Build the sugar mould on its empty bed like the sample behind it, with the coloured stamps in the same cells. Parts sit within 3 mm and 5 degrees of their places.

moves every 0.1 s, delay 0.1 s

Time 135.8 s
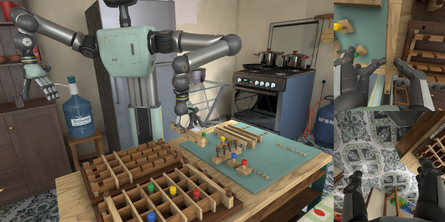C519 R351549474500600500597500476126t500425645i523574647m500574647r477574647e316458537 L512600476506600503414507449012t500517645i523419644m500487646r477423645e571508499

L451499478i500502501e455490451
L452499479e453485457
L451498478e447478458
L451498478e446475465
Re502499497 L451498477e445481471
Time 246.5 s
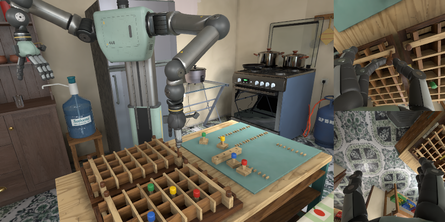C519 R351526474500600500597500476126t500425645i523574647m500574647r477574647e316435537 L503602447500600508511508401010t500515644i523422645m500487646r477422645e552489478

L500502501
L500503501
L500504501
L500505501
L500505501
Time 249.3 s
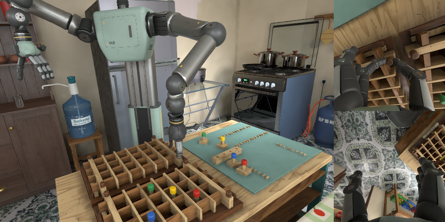C519 R351526474500600500597500476126t500425645i523574647m500574647r477574647e316435537 L503615447500600508511508401011t500516644i523422645m500487646r477422645e548496477

L500496501t500501500
L500492501t500501500m500500499
L501488500t500503500i500498499m500498499r500498499
L505480500t500507500i500492496m500493499r500492496
L512473500t500508500i500484491m500492500r500484491
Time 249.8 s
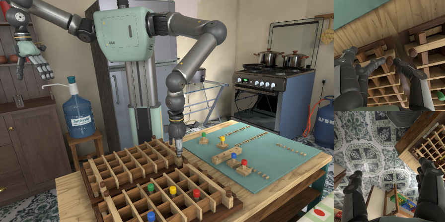C519 R351526474500600500597500476126t500425645i523574647m500574647r477574647e316435537 L503612447500600508511508401016t500518644i523422645m500484646r477422645e549494477

L525477501499500500500t500505500i500483490r500485491e518483511
L539486502i500487492m500497501r500488492
L548493502i500491493r500491494
L550498501500500501500i500492494
L551499500r500495496
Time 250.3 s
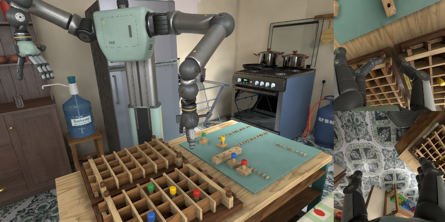C519 R351526474500600500597500476126t500425645i523574647m500574647r477574647e316435537 L518603447500600507511507401030t500524644i523404634m500477647r477405634e560487486

L551500501i500496497r500496496
L551500501
L549501501r500497498
L548506501r500499500
L544511501499500501500r500499500
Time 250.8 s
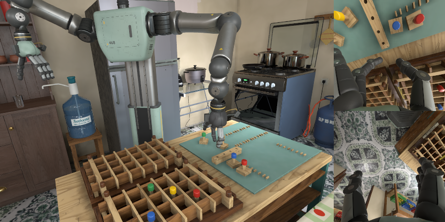C519 R351526474500600500597500476126t500425645i523574647m500574647r477574647e316435537 L547603446499600507511507401030t500524644i523397629m500477647r477398629e569486496

L535516501
L524520501
L511518501e492507489
L504512501
L499505500
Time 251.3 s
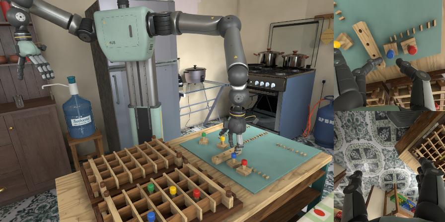C519 R351526474500600500597500476126t500425645i523574647m500574647r477574647e316435537 L563613446498600507510507401030t500524644i523397629m500477647r477398629e569489496

hold
hold
hold
L500504502
L499509502
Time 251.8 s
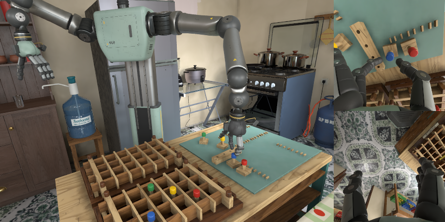C519 R351526474500600500597500476126t500425645i523574647m500574647r477574647e316435537 L563614446498600506510506401030t500524644i523397629m500477647r477398629e568489496

L499511502
L499508501
L500505501
L499502501
hold
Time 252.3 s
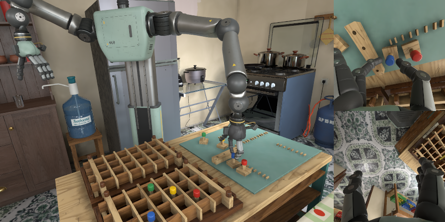C519 R351526474500600500597500476126t500425645i523574647m500574647r477574647e316435537 L563619446498600506511506401030t500524644i523397629m500477647r477398629e566492494

L499499501
hold
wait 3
L499498502
hold
hold
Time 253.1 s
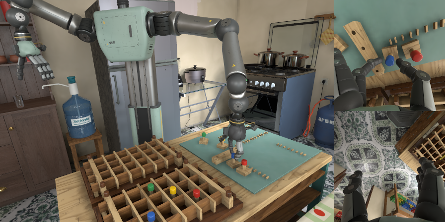C519 R351526474500600500597500476126t500425645i523574647m500574647r477574647e316435537 L563620447498600506511506401030t500524644i523397629m500477647r477398629e566492494

hold
L499499501t500498501m500504500
Lt500496501m500505500
Lm500505500
Lt500495500m500505500
Lt500494500m500505500
Lt500494500m500505500
